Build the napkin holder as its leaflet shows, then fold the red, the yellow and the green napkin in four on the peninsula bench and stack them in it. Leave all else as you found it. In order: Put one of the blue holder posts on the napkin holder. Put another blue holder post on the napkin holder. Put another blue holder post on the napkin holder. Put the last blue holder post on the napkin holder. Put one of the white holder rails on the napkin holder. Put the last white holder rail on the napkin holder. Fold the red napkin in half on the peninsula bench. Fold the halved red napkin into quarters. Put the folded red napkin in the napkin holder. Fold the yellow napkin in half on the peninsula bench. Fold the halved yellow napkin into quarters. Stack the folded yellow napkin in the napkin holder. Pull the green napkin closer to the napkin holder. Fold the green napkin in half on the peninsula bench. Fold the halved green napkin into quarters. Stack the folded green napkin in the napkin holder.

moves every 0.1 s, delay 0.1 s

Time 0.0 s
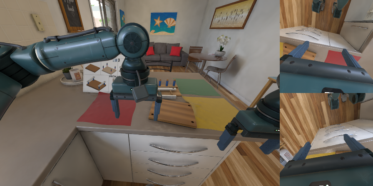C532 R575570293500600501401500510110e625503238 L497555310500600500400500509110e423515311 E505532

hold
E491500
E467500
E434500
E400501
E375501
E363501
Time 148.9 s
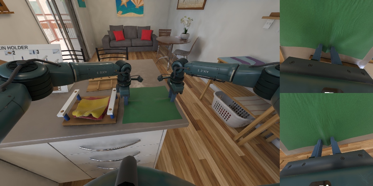C539 R548601367500600501491499600025e594533309 L480601360500600501510501400025e429530308 E495540

R500504500500500500490 L500504500500500500490
R500503501500500500491 L500503501500500500491
R500504501500500500492 L500504501500500500493
hold
R500504500500500500495 L500504500499500500495
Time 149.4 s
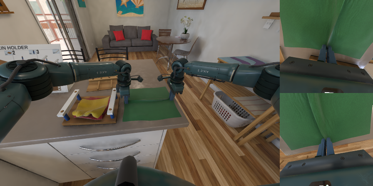C539 R548601367500600501491499600004e594533309 L480601361500600501510501400006e429530308 E495540

R500503500 L500503500
hold
hold
R500493504 L499493504501500500500
R499481508500499500500 L498481508
R497467512501499500500 L497468511501499500500
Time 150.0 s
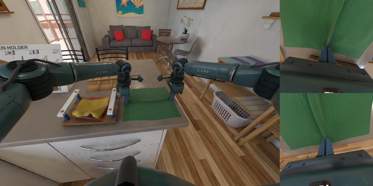C540 R548599368500600501491499600002e593532309 L480599361500600501510501400002e429529307 E495540

R497461514502499500500 L497461512501499501500
R497459516 L497458514502499501500
R497459516502499500500 L498459514
R497459515 L497459514502499500500
R497460514502499500500 L497460513
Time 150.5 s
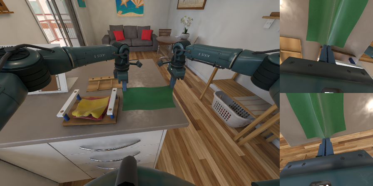C540 R547578375500600504489496599002e587524311 L478579368499600503511503401002e433520307 E495540

R497468511502500500500 L498468509502500500500
R498479505503500500500 L499479503503500501500
R501498491504499501500e515495493 L501498491504499501500
R504515477506500501500 L503515477506499501500e472492494
R505522467507500501500 L504522467507500501500e467490491
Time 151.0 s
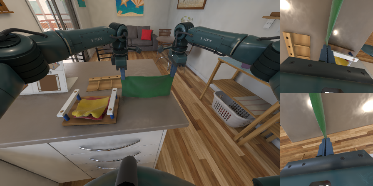C540 R546568376499600510488490599002e591520308 L478569368499600509512509401002e429515305 E495540

R504521463507500501500 L505521463507500500500
R504520462506500502500 L505520462506500500500
R505522462506500501500 L505522462506501500500
R505524465506500501500 L505524464506501501500
R504526467506499501500 L504526466506500501500
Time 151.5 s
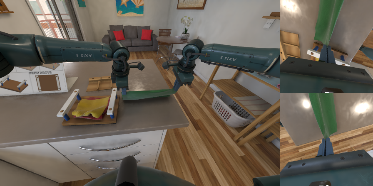C540 R548580357498597523489477597002e609524296 L480580349498598522511522403002e417511301 E495540

R503527468506499501500 L504527468506500501500
R503527469506500501500 L504526470506500500500
R503523472505500501500 L504523473505500500500
R503519476504500501500e513506485 L503520476504500500500
R502514481503500501500 L503515481503500501500
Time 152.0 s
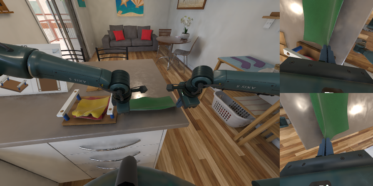C540 R550593341496594533489467594002e617530287 L482593333496595532511532406002e416513301 E495540

R502510486 L502511486e505499502
R502506492 L501506492
hold
L500500500500500500500
hold
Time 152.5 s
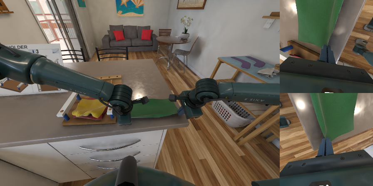C540 R551597336495594534489465593002e619531285 L483597328496594534511534407002e418513302 E495540

R500500500501500500528 L500500500500500500528
hold
hold
hold
hold
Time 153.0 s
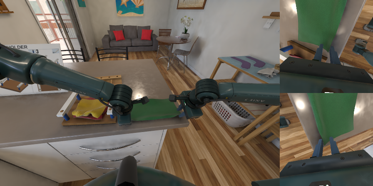C540 R551597336495593535489465593030e619531285 L483597328496594534511534407030e418513302 E495540

hold
R500499500 L500498500
R500489496 L500491496
R499478491500499499540 L501480492
R492478491498490498540 L501467493
R484486496496479496540 L500457498
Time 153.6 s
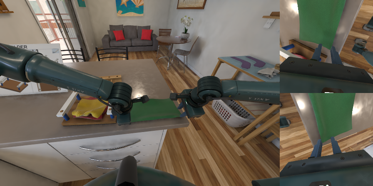C540 R550591334496594535487465593037e620529284 L483591326496594534511534407030e417508300 E495540

R477493502495471494537 L495454505
R474498504495467493500 L488456510500500500524
R472500505495465493500e477490525 L473470511498500500500
R472500505495465493500 L459486509495500499500
R472500505495466493500 L451497507493500499500e460507479
